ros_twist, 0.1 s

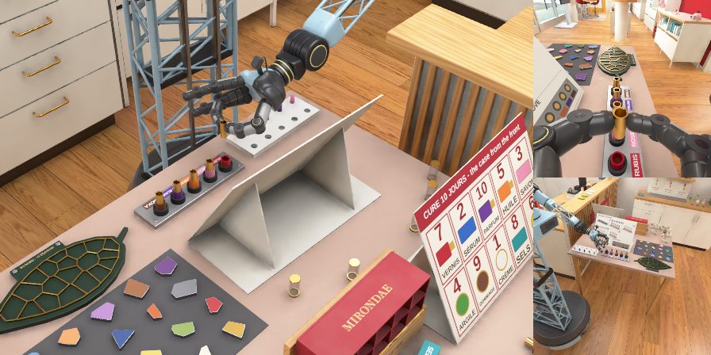R 470 -338 988, -1 -95 -32, -100 1 0, 11, tips 0 -20 158, 30 109 169, 0 14 161, -30 110 168. Base. Camera 1425 -1146 1982, -52 52 -68, 69 72 2

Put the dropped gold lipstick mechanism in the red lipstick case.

twist: {linear: {x: -0.006, y: 0.004, z: -0.152}, angular: {x: 0.06, y: -0.03, z: -0.09}}
gripper: {position: 0.000}
thumb: {thumb_x: 0.000, thumb_y: 0.000, thumb_z: 0.000}
index: {index_x: 0.000, index_y: 0.000, index_z: 0.000}
middle: {middle_x: 0.000, middle_y: 0.000, middle_z: 0.000}
ring: {ring_x: 0.000, ring_y: 0.000, ring_z: 0.000}
cmd_vel: {linear: {x: 0.000, y: 0.000}, angular: {z: 0.00}}
